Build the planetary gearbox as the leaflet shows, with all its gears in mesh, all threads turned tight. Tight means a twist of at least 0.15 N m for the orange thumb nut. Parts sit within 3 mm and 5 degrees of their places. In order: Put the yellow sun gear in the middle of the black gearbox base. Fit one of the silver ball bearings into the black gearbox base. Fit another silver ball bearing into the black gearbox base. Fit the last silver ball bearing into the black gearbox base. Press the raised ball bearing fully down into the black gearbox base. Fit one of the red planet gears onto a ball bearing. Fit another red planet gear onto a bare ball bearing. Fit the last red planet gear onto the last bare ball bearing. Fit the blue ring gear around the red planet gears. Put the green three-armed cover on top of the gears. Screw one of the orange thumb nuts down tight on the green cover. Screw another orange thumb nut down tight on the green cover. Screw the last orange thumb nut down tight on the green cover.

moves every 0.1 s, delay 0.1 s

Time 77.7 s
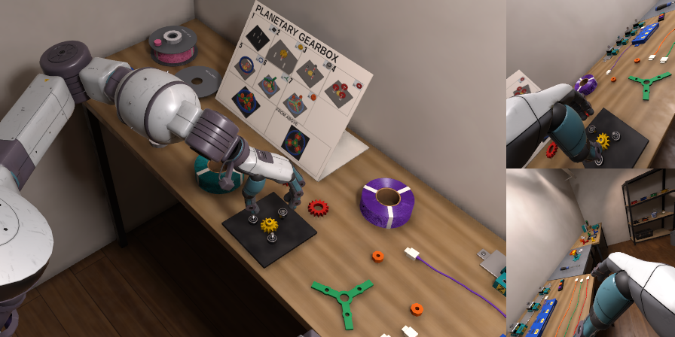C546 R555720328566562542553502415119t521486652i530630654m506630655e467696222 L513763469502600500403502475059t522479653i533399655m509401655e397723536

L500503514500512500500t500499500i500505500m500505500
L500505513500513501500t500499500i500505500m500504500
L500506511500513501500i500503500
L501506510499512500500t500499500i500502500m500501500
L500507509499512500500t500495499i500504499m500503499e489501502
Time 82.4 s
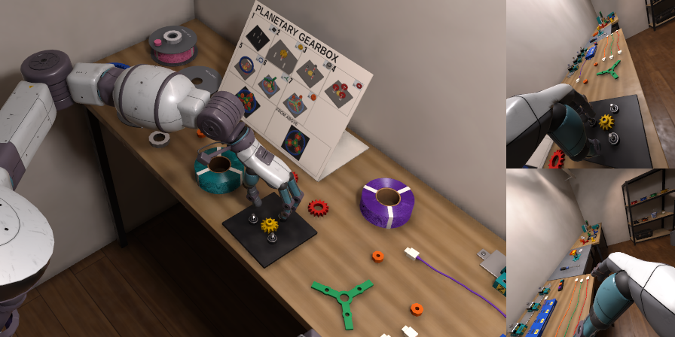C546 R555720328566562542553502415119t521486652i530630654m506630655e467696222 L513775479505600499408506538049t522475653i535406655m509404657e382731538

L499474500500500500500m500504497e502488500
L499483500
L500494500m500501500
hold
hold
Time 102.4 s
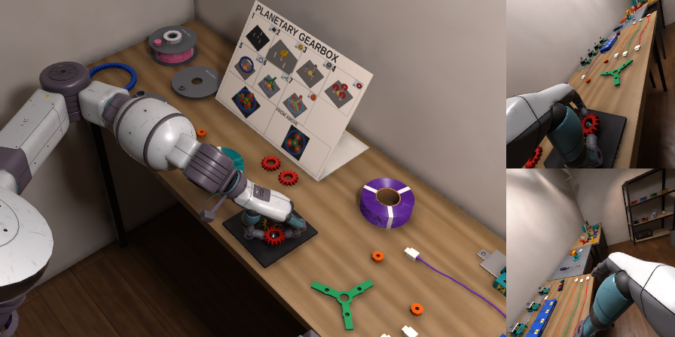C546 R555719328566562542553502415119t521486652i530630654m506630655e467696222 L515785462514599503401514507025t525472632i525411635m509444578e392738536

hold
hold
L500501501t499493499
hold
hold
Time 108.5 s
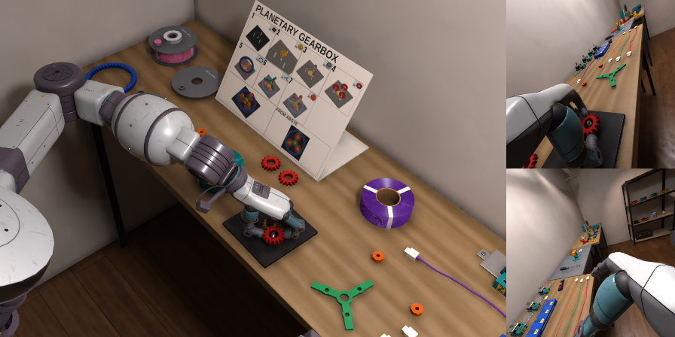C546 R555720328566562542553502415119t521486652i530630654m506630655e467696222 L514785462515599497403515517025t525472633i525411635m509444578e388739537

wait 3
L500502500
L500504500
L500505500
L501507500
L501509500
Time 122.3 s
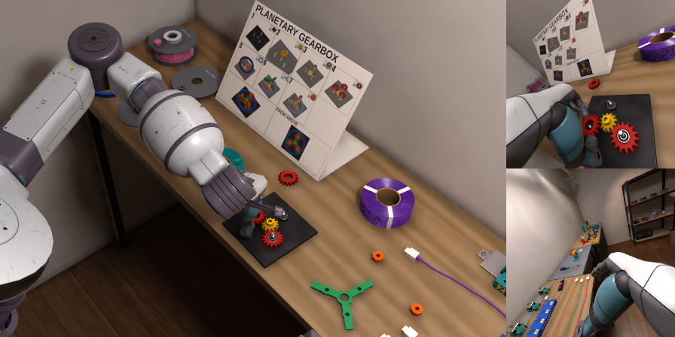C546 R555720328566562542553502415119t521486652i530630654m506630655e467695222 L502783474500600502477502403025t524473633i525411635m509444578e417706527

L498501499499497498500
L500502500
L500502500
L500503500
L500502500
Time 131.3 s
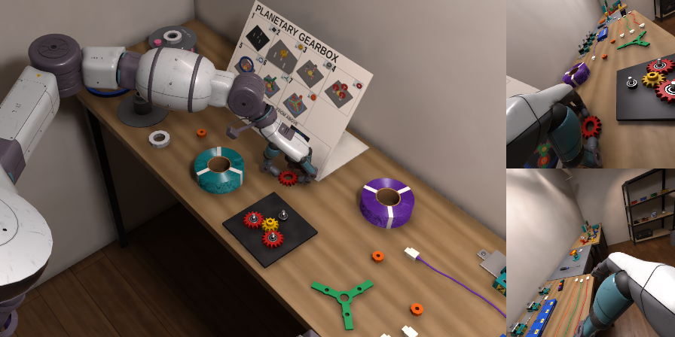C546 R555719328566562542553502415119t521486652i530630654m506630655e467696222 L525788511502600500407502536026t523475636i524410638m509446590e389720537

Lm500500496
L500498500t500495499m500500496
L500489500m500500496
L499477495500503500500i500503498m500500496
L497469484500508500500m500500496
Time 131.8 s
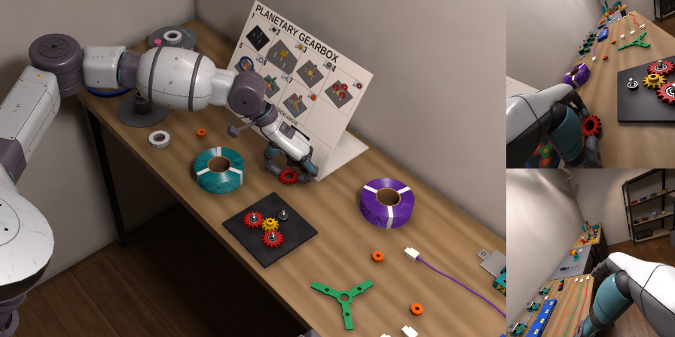C546 R555720328566562542553502415119t521486652i530630654m506630655e467696222 L526786511502600500407502537025t523474636i524410638m509446584e389720537

L496472470500512500500e506489498
L495481457500513500500t501496498m500499497
L494490450500513500500t501494496i501506496
L493498448500513501500m500498499
L494504452500513501500t501492497i502508497e513499497
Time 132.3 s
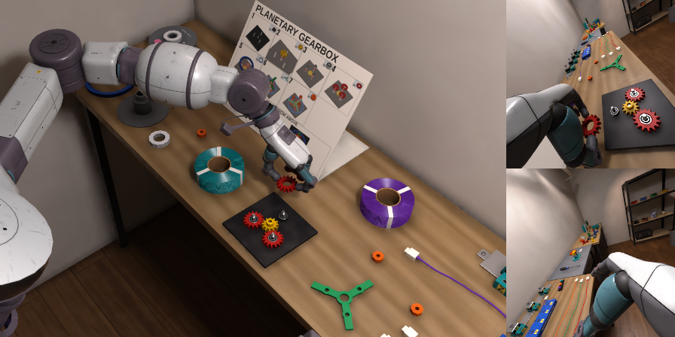C546 R555720328566562542553502415119t521486652i530630654m506630655e467695222 L523775491503600500417502555025t524473634i525410635m509445579e392716536

L495511461499512501500i501508498e513502497
L496515474499509500500e509504498
L498516488499505500500e506508499
L500512498e502506500
L500508501
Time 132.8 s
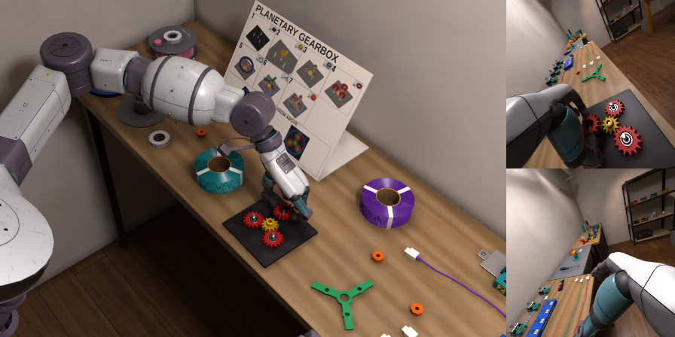C546 R555720328566562542553502415119t521486652i530630654m506630655e467696222 L521781477502600499426502568025t524473633i525411635m509444579e397717535

hold
hold
hold
L500500501499500500500
L499501502498501499500
L498502502498501499500
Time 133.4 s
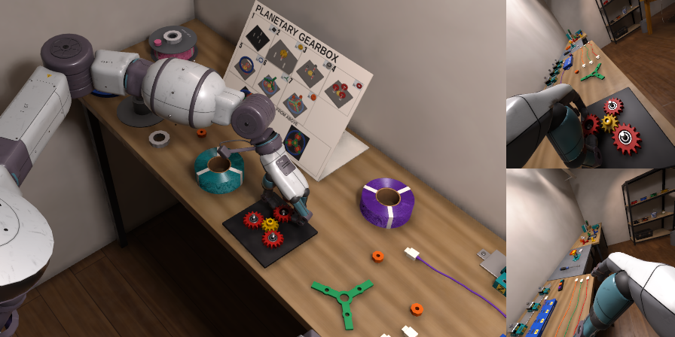C546 R555720328566562542553502415119t521486652i530630654m506630655e467696222 L521782477502600498426502568025t524473633i525411635m509444579e397719535

L499502501
L500502500
L500502500
L500503500
L500503500
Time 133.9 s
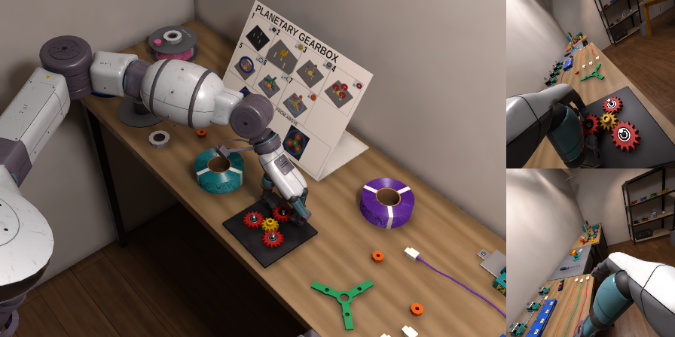C546 R555720328566562542553502415119t521486652i530630654m506630655e467696222 L521783477503600497427504568025t524473633i525411635m509444579e396720536

L500503500
L500503500
L500504500
L500505500
L500505500
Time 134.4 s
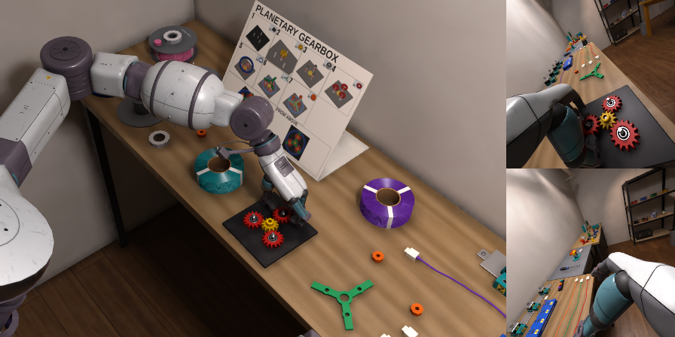C546 R555720328566562542553502415119t521486652i530630654m506630655e467696222 L521785477503600497427504568025t524473633i525411635m509444579e396721536

L500503500
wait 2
Lt500494499i501505499
Lt500498500i500502500
Lt500501500i500499500
L500501500
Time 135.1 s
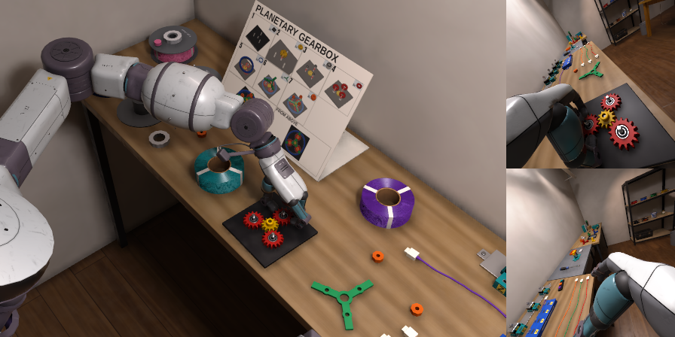C546 R555720328566562542553502415119t521486652i530630654m506630655e467696222 L521786477503600497427504568026t524473634i525410636m509444579e396721536

Lt500501500
L500500500t500501500i500500499
Lt500504502i499498502
Lt499505504i499496504
Lt499505504i499496504
Lt499505504i499498502
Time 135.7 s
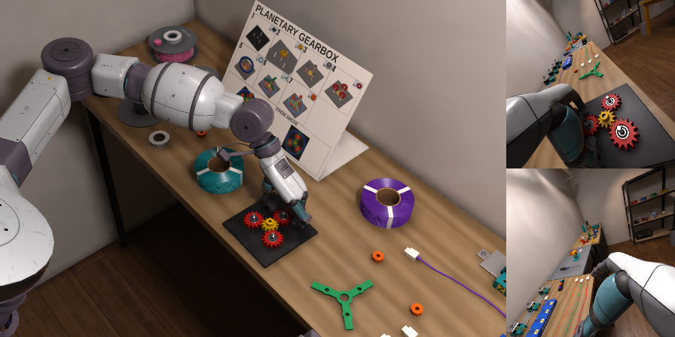C546 R555720328566562542553502415119t521486652i530630654m506630655e467696222 L521786477503600497427504568030t524476635i524407637m509444579e396721536

L500502500
L500495501i500500499
L499485501t500504501i500501499
L499473501m500501502e497487500
L499466500t501499499m500501507
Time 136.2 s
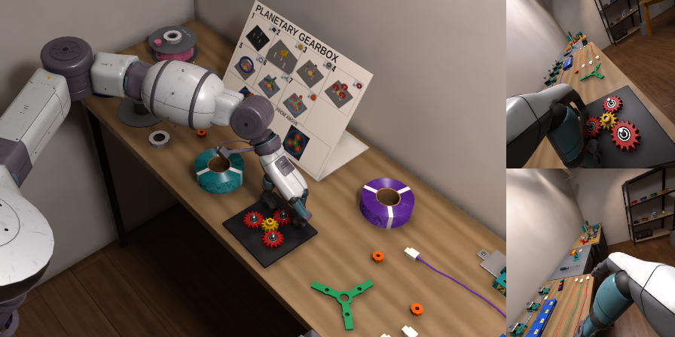C546 R555720328566562542553502415119t521486652i530630654m506630655e467696222 L521783477503600497427504568035t523480638i524405638m509444579e396720536

L500464499t501498499m500500507
L500468499m500500507
L501479500m500500507
Lm500501506
hold
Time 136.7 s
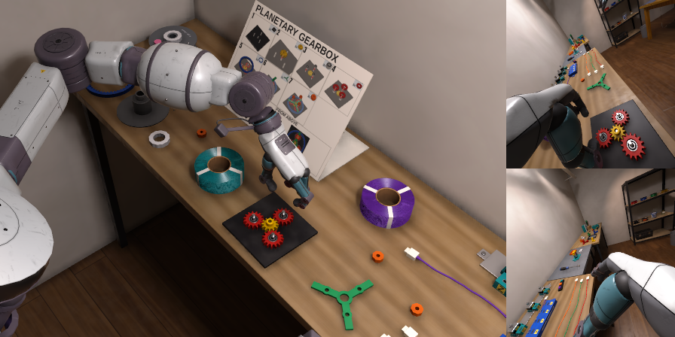C546 R555720328566562542553502415119t521486652i530630654m506630655e467696222 L521767477503600497427504568033t524479637i524405638m509445588e395715535

hold
Lt500501501i500497501m500500502
Lt500513509i500481504m499494515
Lt500535511i502458501m497466541
Lt499553501i505449495m497428543
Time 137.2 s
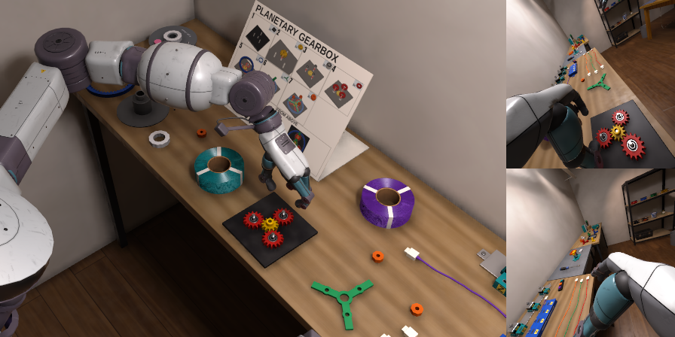C546 R555720328566562542553502415119t521486652i530630654m506630655e467696222 L521767477503600497427504568046t524485642i523395641m508443601e396715535

Lt496551487i506455488m498407524
Lt495534482i505473490
Lt499516487
Lm501484494
Lt502502496
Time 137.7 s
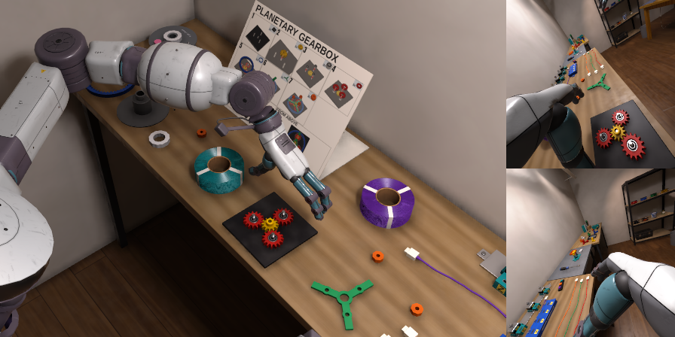C546 R555720328566562542553502415119t521486652i530630654m506630655e467696222 L521767477503600497427504568119t520544632i530340631m505347634e396715535

Lt500500499
L496496504500497500500t500496502i500505504m500503503
L490489511500491500500t500494504i500506506m500505505e482493504
L480487522500487499500t500495504i500506505m500505505e466493506
L470490531501485497500t500496506i500505505m500505505e452497508
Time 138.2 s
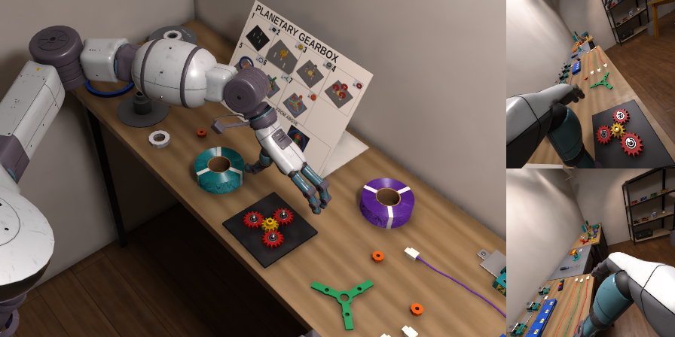C546 R555720328566562542553502415119t521486652i530630654m506630655e467696222 L518764480503600497422504562119t521540633i530345635m506344636e392713536

L463497538503485494500t500497505i500504503m500505504e438506509
L461499540504485490500i500501500m500501500e431511506
L459501540506485488500t500498500i500503502m500502501e429515502
L459501540508486487500t500500499i500500501e427518498
L460500539509486485500t500499500i500499500m499500500e428520493
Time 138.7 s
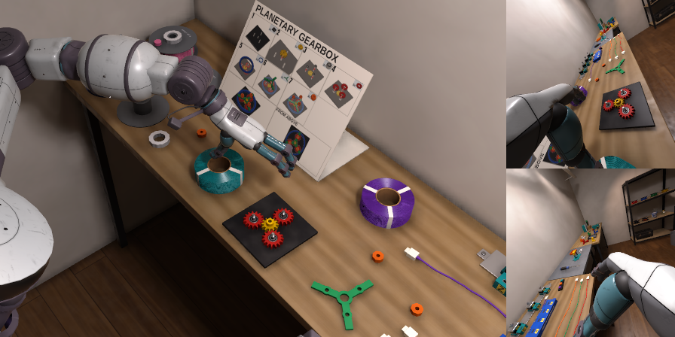C546 R555720328566562542553502415119t521486652i530630654m506630655e467696222 L499763500518598507409514539119t521536638i530349639m506348639e361717539

L460501539509486484500t500496503i500502501m500501501
L460502539510485485500t500501501i500501500m500500501
L460503540511485486500t500501500i500502501m500501500
L461503539511486486500i500499500m500500501
L461502539510486487500m499500500
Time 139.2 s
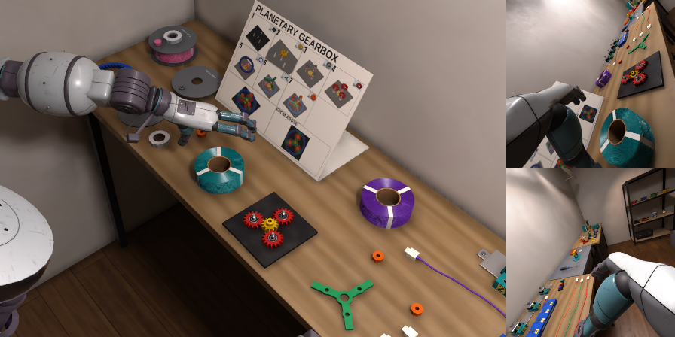C546 R555720328566562542553502415119t521486652i530630654m506630655e467696222 L479763522539587531408534519119t522536639i530350640m506349640e325727532

L462502540509486489500m500499500e451519474
L462502540507486491500e459519475
L463501540503486494500e464517476
L463501542499486498500e473511480
L465498543494486501500e478505484
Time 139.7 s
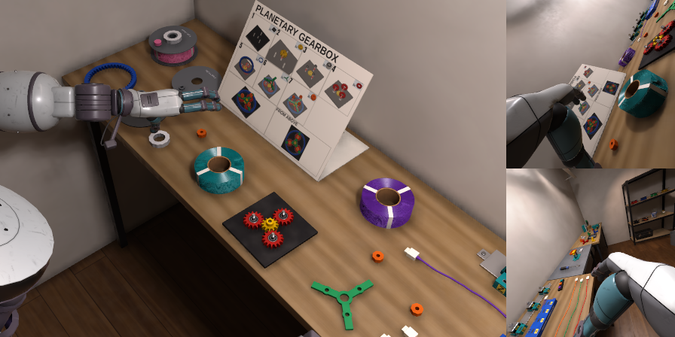C546 R555719328566562542553502415119t521486652i530630654m506630655e467696222 L459763543542576550412548501119t522536638i530349639m506348640e300736518

L464501542490485505500e485502489
L465496543488485506500e488498492
L464501543485486507500e492497495
L465497544483486506500e496494498
L464499544482486507500e500495501
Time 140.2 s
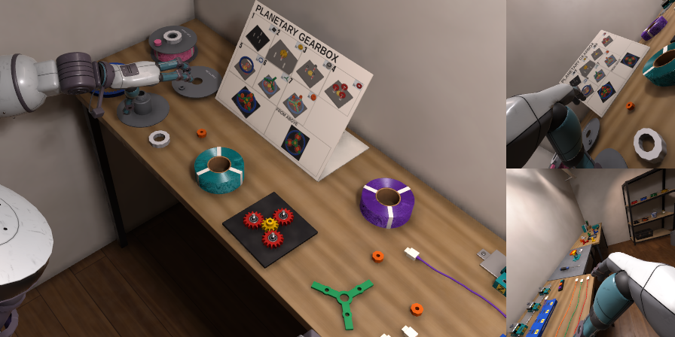C546 R555720328566562542553502415119t521486652i530630654m506630655e467696222 L439763565524588541412537470119t522536638i530349639m506348640e292737512

L465498544483485506500e503496503
L465499544483485506500e505494505
L464501544484485506500e507495506
L464502545485485505500e507496506
L464505544487485504500e506497505
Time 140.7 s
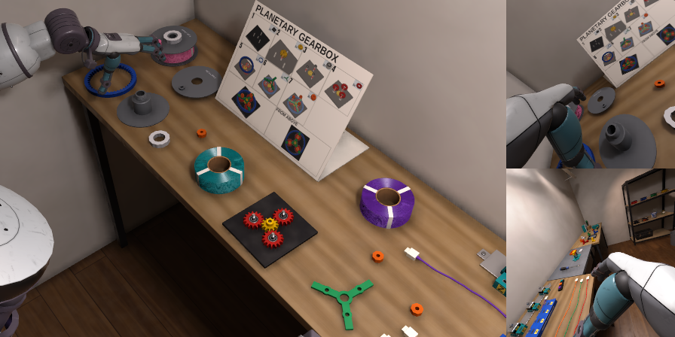C546 R555720328566562542553502415119t521486652i530630654m506630655e467696222 L419763587507599515422515439119t522536638i530349639m506348640e293735513

L464510543490485503500e505497504
L466518540494485502500e501498501
L469526535498485501500e499499499
L476533526500485501500e496499497
L486535516501485501500e496499498
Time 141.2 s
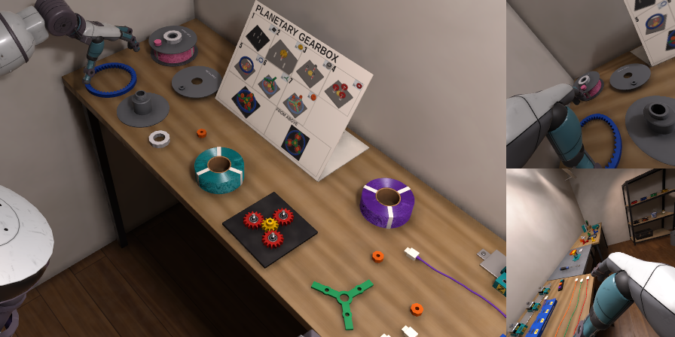C546 R555720328566562542553502415119t521486652i530630654m506630655e467696222 L402772606502600501441502419119t522536638i530349639m506348640e295733515

Re500501499 L494532508501488501500e499500499
L499523502501493501500e500500500
L501514500501497500500
L500507500501499500500
L500503500
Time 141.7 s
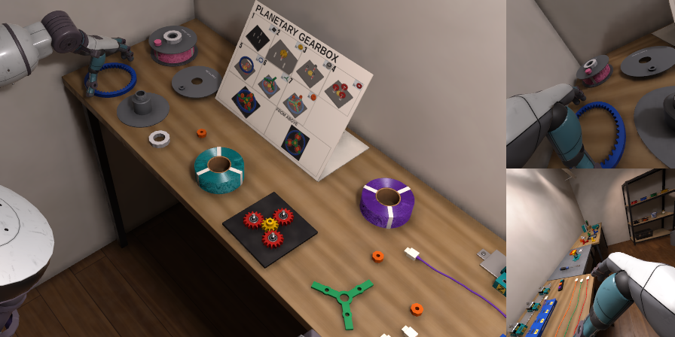C546 R555720328566562542553502415119t521486652i530630654m506630655e467696222 L399784609502600502454502411119t522536638i530349639m506348640e294733514

hold
hold
L500500500
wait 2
L501502501
L502504501
L502506501
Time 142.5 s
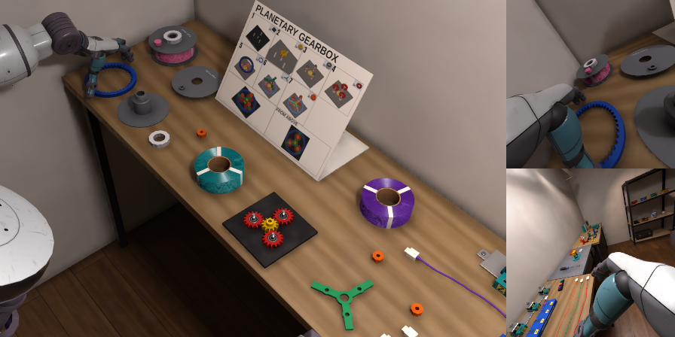C546 R555720328566562542553502415119t521486652i530630654m506630655e467696222 L399785610501600502454503411119t522536638i530349639m506348640e294733514

L500506500
L500505500
L500505500
L500504500
L500504500
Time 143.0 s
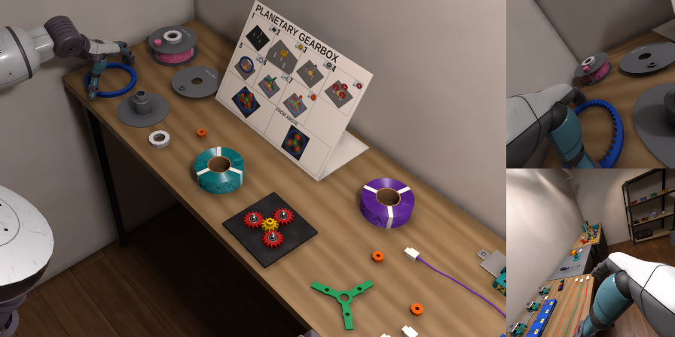C546 R555720328566562542553502415119t521486652i530630654m506630655e467696222 L399787610501600502454503411119t521536638i530349639m506348640e295733515

L500505500t499500500
L500500500500500500500
Lm500501500
hold
hold
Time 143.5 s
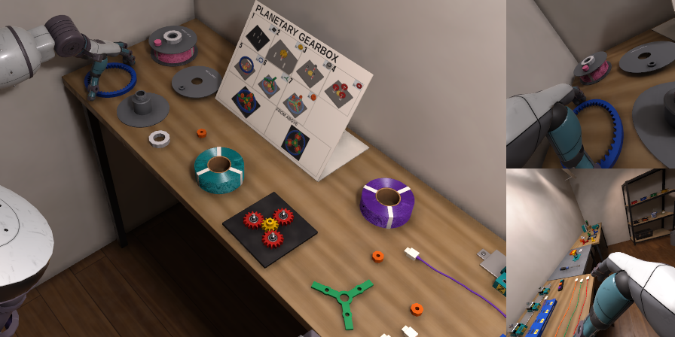C546 R555720328566562542553502415119t521486652i530630654m506630655e467696222 L400788610501600501454502411119t521537638i530349639m506348640e295732515

Lt501500501
hold
L499500501501500500500t501498501i500503502m500501501
Lt500494503i500506505m500504504
L500499500t500492504m500506505
L500497500t500489506i500506504
L500498500t500491506i500505504m500506504
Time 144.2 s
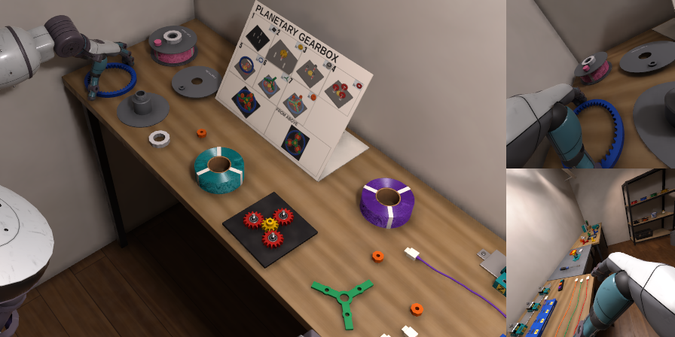C546 R555720328566562542553502415119t521486652i530630654m506630655e467696222 L399787610501600502454502411119t521534640i530354643m506351643e295732515

Lm500505504
Lt500502500i500502501m500501500
Lt500500499i500505501m500501499
Lt500497501i500506502m500502499
L500501500
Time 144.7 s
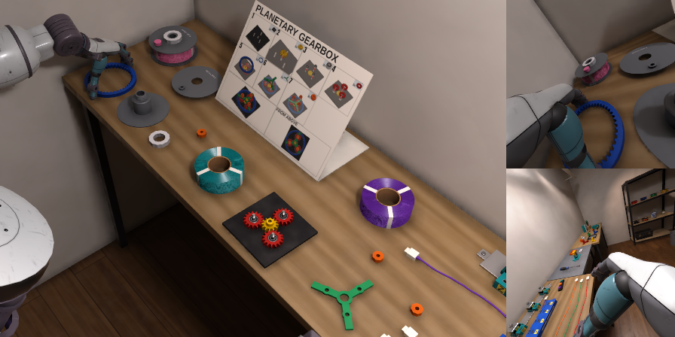C546 R555720328566562542553502415119t521486652i530630654m506630655e467696222 L399786610501600502454502411119t521530643i530359647m506357646e295732515

L500496500t500491503i500508504m500505503
L500488500m500505503
L501477499t500492503i500509504m500504503
L503466495i499510504m500504502
L510462488e503501503
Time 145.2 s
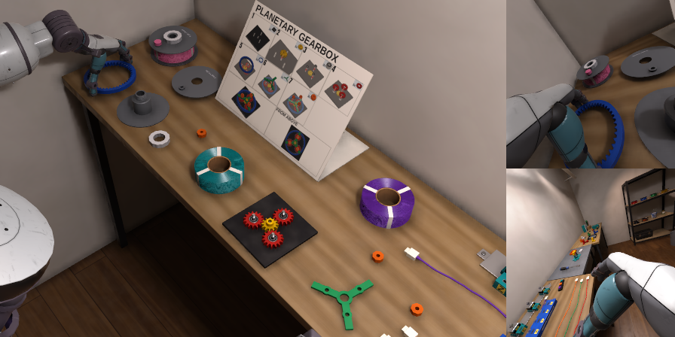C546 R555720328566562542553502415119t521486652i530630654m506630655e467696222 L399782610501600502454502411119t522526644i530360648m506359648e295732515

L518464478e505503504
L525471470
L528479465
L530486462500501500500
L531492460e509499507
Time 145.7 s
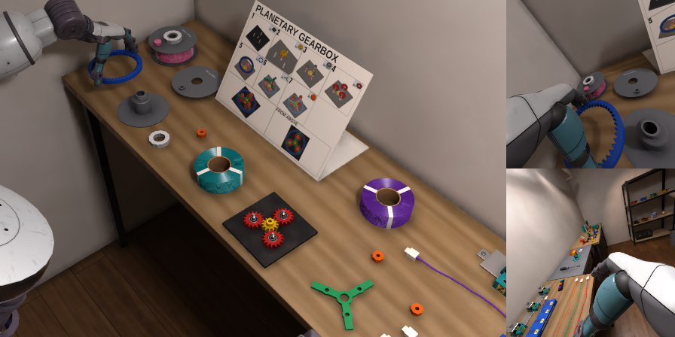C546 R555720328566562542553502415119t521486652i530630654m506630655e467696222 L409765598501600503454503411119t522526645i530360648m506360648e297731516

L531496460e511500508
L532498460e513498509
L532499461e515496510
L532500460t498493502e517496511
L532500460499501500500e519496512
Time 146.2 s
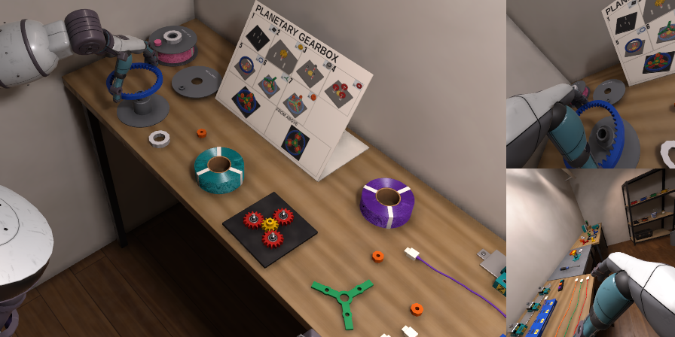C546 R555720328566562542553502415119t521486652i530630654m506630655e467696222 L425763577501600503453504412119t522526645i530360648m506360648e302730520

L532500460e522495512
L532500460e524495513
L531500460
L531499461
L532499461
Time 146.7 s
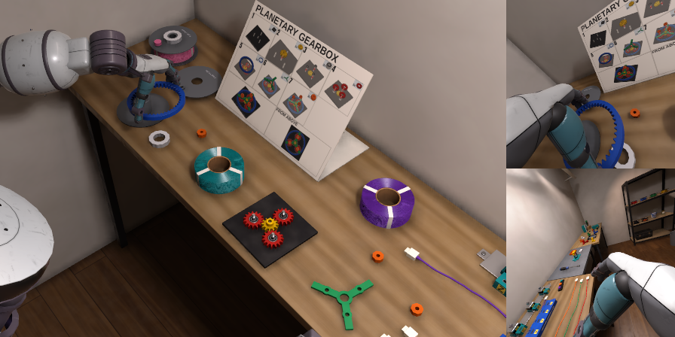C546 R555720328566562542552502415119t521486652i530630654m506630655e467696222 L442763556502600503453503412119t521526645i530360648m506360648e314728527

L532500460
L532500460500501501500
L531500460
L532500460
L532500460
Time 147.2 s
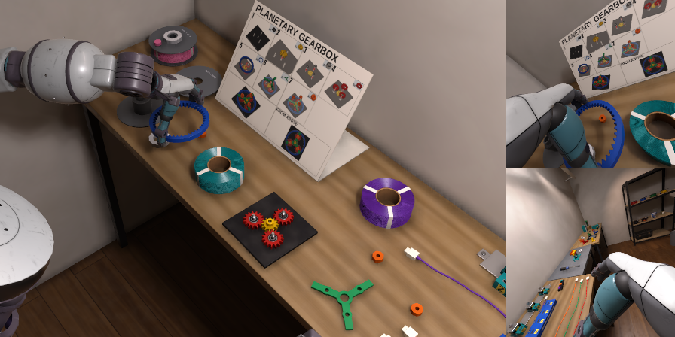C546 R555720328566562542552502415119t521486652i530630654m506630655e467696222 L459763536501600503452503412119t521526645i530360648m506360648e332724534

Re500501500 L532500460499501500500e545491509
L531500460e546489507
L531498461
L531500460
L532500460500501500500
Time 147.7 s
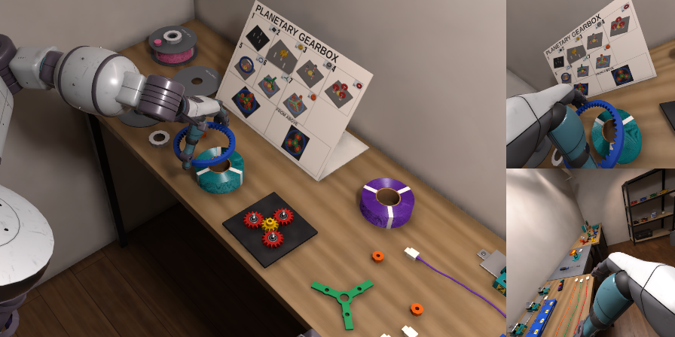C546 R555720328566562542552502415119t521486652i530630654m506630655e468696222 L476763515501600502452503413119t521526645i530360648m506360648e357720539

L532500460e554493498
L532499460e555492495
L531500460e553491493
L531500460e554494490
L532502461e553495488
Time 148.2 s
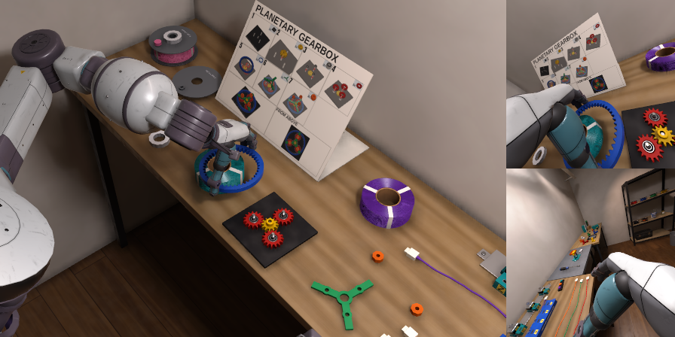C546 R555720328566562542552502415119t521486652i530630654m506630655e468696222 L492763494501600502451503413119t521526645i530360648m506360648e385717538

L532505461500501500500e553498485
L530511462e549499484
L527519464e544503484
L522526472
L514530483
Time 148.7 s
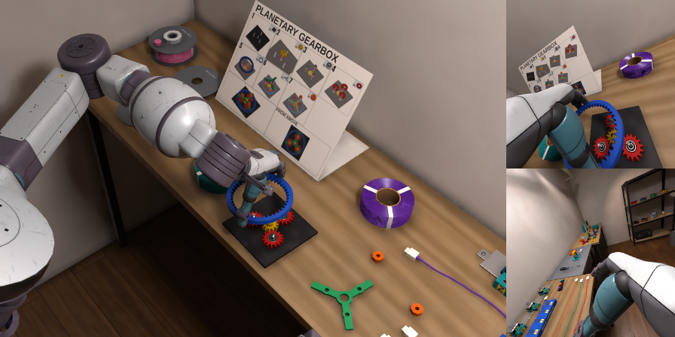C546 R555720328566562542552502415119t521486652i530630654m506630655e468696222 L508768475501600503450503413119t521526645i530360648m506360648e411716531

L506530493
L501521499
L499512500
L499506500
hold
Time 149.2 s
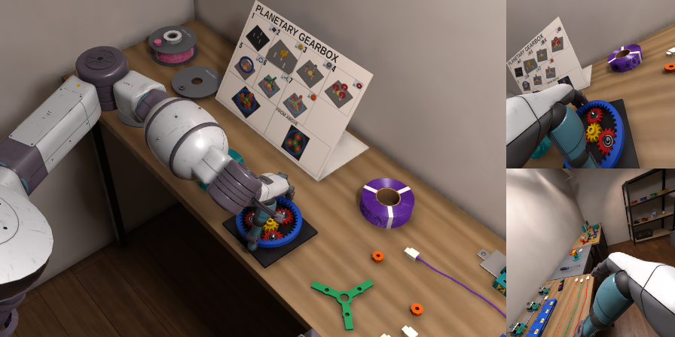C546 R555720328566562542553502415119t521486652i530630654m506630655e467696222 L512780470501600502450502413119t521526645i530360648m506360648e418722528

Lt500493502i499511504m501503501
hold
hold
L501499499501501500500
L502500499502501500500
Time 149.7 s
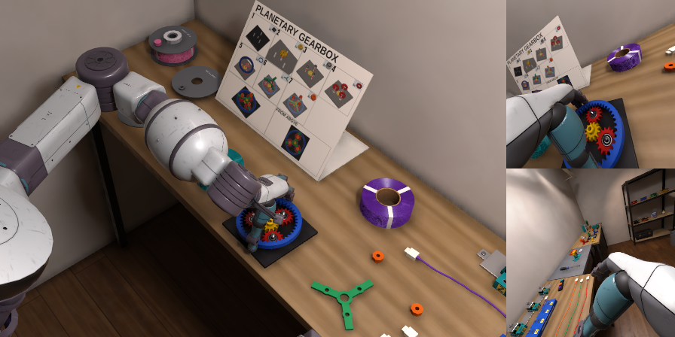C546 R555720328566562542553502415119t521486652i530630654m506630655e467696222 L512780470501600502450503413119t522525645i530360648m506359648e417723528

L503501498
L502502499
L500502500
L499502501e500497500
L499502500
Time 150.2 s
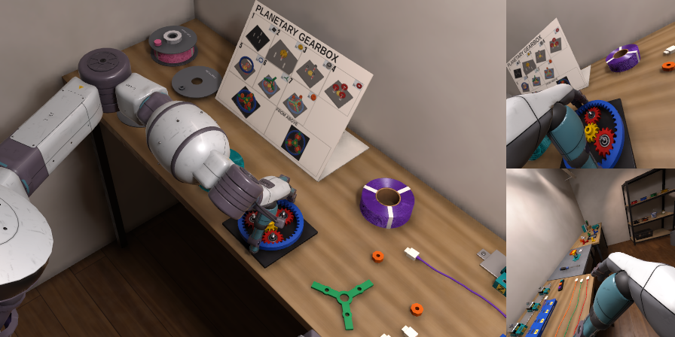C546 R555720328566562542553502415119t521486652i530630654m506630655e467696222 L513781470501600504450504414119t522525645i530360648m506359648e419723528

L500502500
L501501500
L500503500
L500504500
L500505500
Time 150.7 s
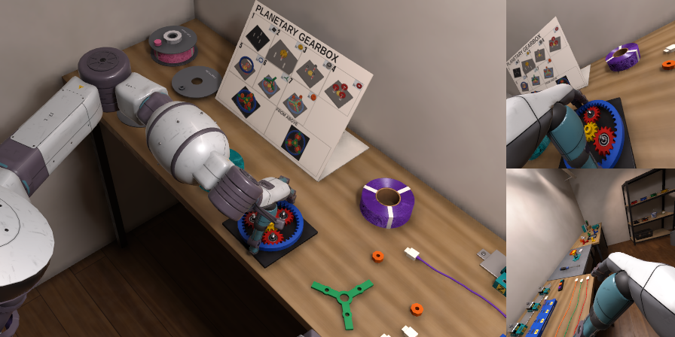C546 R555720328566562542553502415119t521486652i530630654m506630655e467696222 L513782470501600504449504414119t522525645i530360648m506359648e419722528

L500504500
hold
hold
Lt496496501i500506502m500502500
Lt499500500i500501500m500501500
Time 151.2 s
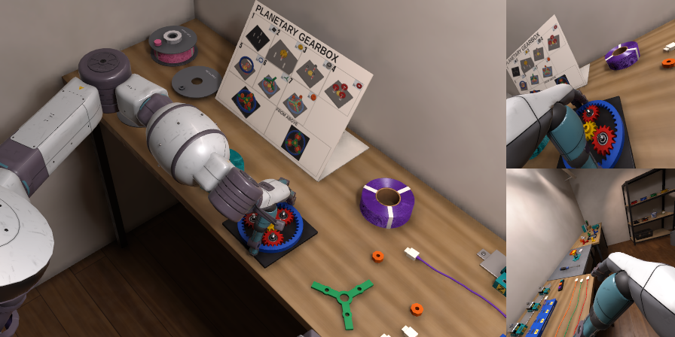C546 R555720328566562542553502415119t521486652i530630654m506630655e467696222 L513783470501600504449504414119t522525645i530360648m506359648e419723528

Lt500501500i500499500m500499500
Lt499501500i500499500m500499500
Lt500502499i500500499m500499499
Lt503502498i500500499
Lt505506496i500496496m500495496
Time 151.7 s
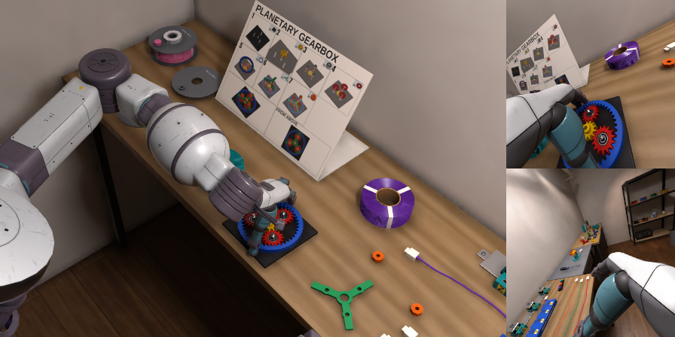C546 R555720328566562542553502415119t521486652i530630654m506630655e467696222 L513784470501600503450503414119t521527644i530358647m506357647e419723528

Lt499510494i499490491m500493494
Lt495510493i500492493
Lt495507494i500496496
Lt499499500i500500501
Lt501496503
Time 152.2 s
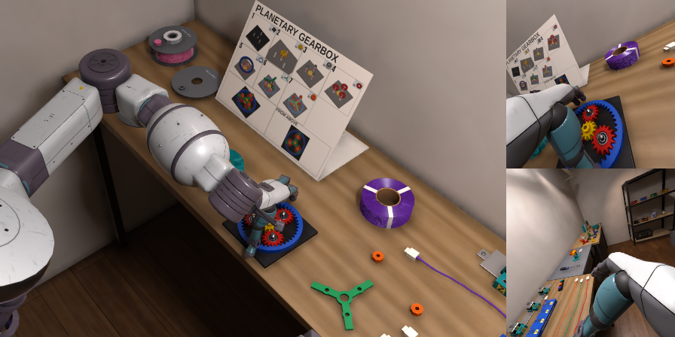C546 R555720328566562542553502415119t521486652i530630654m506630655e467696222 L513784470501600504449504414119t520538636i530350639m506350641e419723528

Li500501501
Lt501498502
L500493500
L500480500
L500466500e498482500
L500457500e499479499
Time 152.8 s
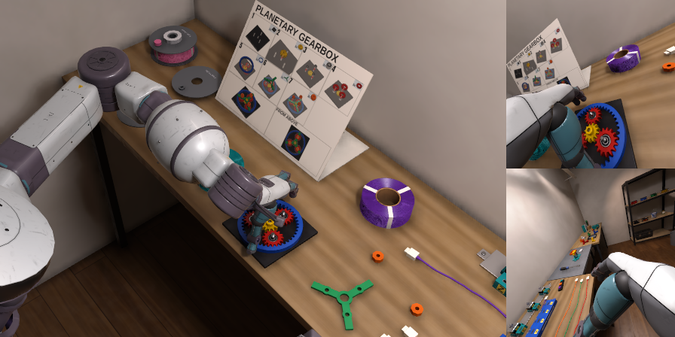C546 R555720328566562542553502415119t521486652i530630654m506630655e467696222 L513779470501600504450504414119t521534640i530351640m506350641e419722528

L500463500e499481499
L499483500e500492499
L500496500
L500501500
hold
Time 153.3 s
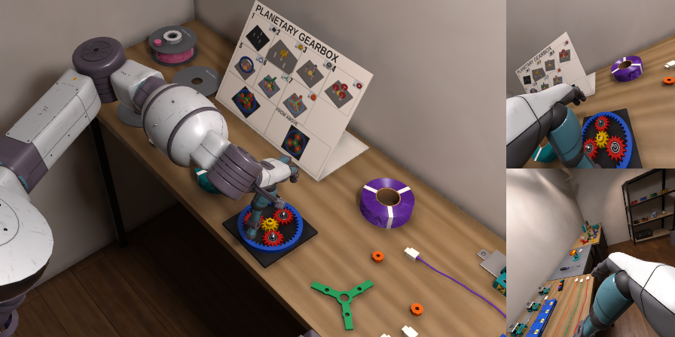C546 R555720328566562542553502415119t521486652i530630654m506630655e467696222 L513767470501600504450504414119t521534640i530351640m506350641e418715527

Li499501501m500502501
Lt500496504i497505505m499514504
Lt502490507i494512509m500566494
Lt501484510i493517511m502584470
Lt502484508i495516508m503573453
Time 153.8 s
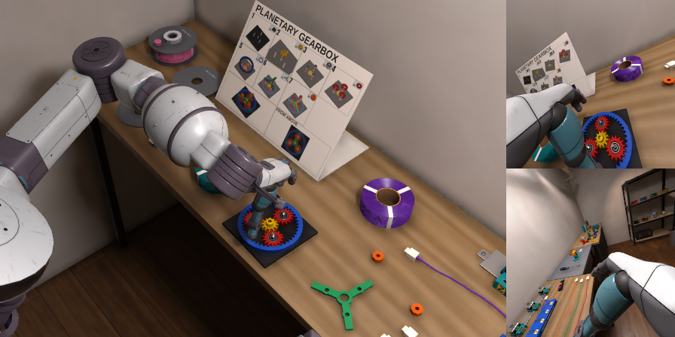C546 R555720328566562542553502415119t521486652i530630654m506630655e467696222 L513767470501600504450504414119t522528645i526358647m505392643e418715527

Lt502489505
Lt499494502
Lm500503492
Lm500501494
Lm500501495
